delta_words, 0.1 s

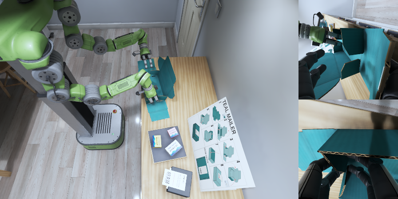R 32 994 595, 29 96 1, -21 5 98, 0, tips 18 -11 146, 18 3 144, -18 6 146, -18 -10 147. L -13 931 811, 20 44 -88, -10 90 43, 99, tips 19 57 146, 18 -57 147, -18 -57 147, -18 58 147. Base. Camera 1867, 0 86 51, 100 1 0

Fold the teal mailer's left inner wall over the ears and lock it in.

R down 17 away 1 tipnear 1 tipleft 7t500507498i500495500m500495498r500508496 L right 1 down 1 near 1 tipaway 0 close 2t500497500i500500500m500500500r500500500 B500500500
